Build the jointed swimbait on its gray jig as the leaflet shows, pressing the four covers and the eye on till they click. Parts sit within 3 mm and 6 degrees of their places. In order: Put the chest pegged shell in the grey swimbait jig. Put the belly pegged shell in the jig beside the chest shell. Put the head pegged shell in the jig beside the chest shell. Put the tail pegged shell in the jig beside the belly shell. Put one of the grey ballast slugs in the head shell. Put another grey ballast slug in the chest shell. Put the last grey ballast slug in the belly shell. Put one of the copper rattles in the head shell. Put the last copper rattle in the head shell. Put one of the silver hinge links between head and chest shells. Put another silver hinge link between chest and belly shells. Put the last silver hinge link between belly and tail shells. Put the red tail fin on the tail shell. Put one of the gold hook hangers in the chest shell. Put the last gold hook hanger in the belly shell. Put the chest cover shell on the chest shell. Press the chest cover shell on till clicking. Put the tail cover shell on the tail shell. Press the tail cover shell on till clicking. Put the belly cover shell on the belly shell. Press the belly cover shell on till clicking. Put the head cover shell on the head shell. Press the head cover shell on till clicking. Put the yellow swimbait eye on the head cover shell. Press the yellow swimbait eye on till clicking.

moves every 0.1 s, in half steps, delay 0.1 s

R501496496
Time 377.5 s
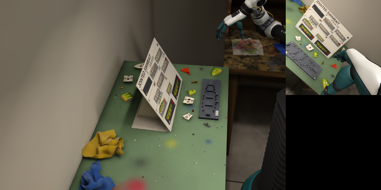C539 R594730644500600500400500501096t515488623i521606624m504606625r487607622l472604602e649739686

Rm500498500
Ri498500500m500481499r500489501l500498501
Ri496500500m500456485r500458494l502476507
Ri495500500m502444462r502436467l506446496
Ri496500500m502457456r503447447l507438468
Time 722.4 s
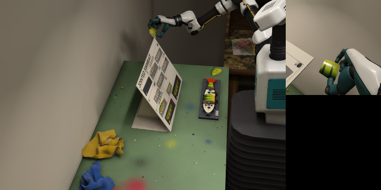C539 R499739683425558468444419485030t517517608i517578608m507545562r490542556l478542551e613695676

R540470450515460517500
R544480454514462511500
R549486458517462508500
R553496465521462504500
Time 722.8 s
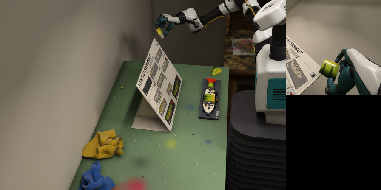C539 R508735673431556454459417462030t517517608i517578608m507545562r490542556l478542551e618698678

R557506472528462499500
R559516482532462495500
R559524487537464491500
R556528490538466486500
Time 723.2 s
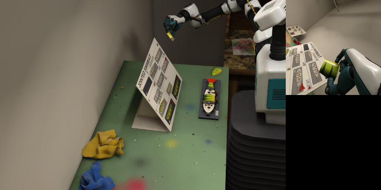C539 R521739669445568451470430435030t517517608i517578608m507545562r490542556l478542551e620700679

R556530487539466485500
R559530479538462484500
R560526469536460482500
R561522459531458482500
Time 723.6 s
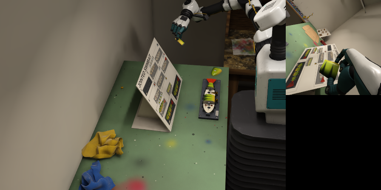C539 R533746665466585461484454413030t517517608i517578608m507545562r490542556l478542551e621698678

R560518452526460484500
R551512458518466487500
R539506468512474490500
R524502481506484494500
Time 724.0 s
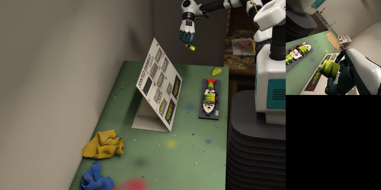C539 R544750658483593468503468405030t517517608i517578608m507545562r490542556l478542551e621695677

hold
hold
hold
hold
hold
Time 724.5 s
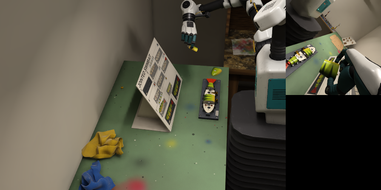C539 R545750657485593468505468405030t517517608i517578608m507545562r490542556l478542551e621694677

R500498497
hold
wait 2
B500501501
B499505510
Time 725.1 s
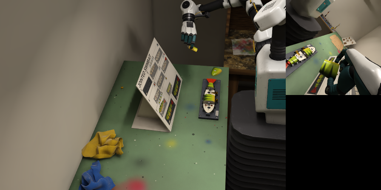C539 R545751657485593468505468405030t517517608i517578608m507545562r490542556l478542551e620694677

B497513527
B495522545
R500494489503500500500 B493529557
B492531561
